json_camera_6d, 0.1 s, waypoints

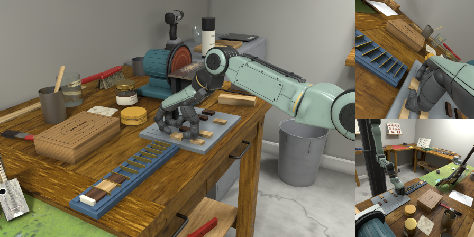R 0 52 974, 2 91 41, -86 -19 47, 24, tips 22 26 128, 22 86 130, 8 52 90, -13 48 79. Base. Camera 463, -2 -91 -41
{"arm": {"position": [0.000, 0.052, 0.974], "rotation": [-0.508, 0.362, -0.782, -0.861, -0.190, 0.472], "gripper": 0.024, "thumb": [0.022, 0.026, 0.128], "index": [0.022, 0.086, 0.130], "middle": [0.008, 0.052, 0.090], "ring": [-0.013, 0.048, 0.079]}, "base": [0.000, 0.000, 0.000]}

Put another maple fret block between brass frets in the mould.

{"arm": {"position": [0.000, 0.052, 0.974], "rotation": [-0.508, 0.362, -0.781, -0.861, -0.190, 0.472], "gripper": 0.016, "thumb": [0.022, 0.033, 0.128], "index": [0.023, 0.080, 0.130], "middle": [0.008, 0.052, 0.090], "ring": [-0.013, 0.048, 0.079]}, "base": [0.000, 0.000, 0.000]}
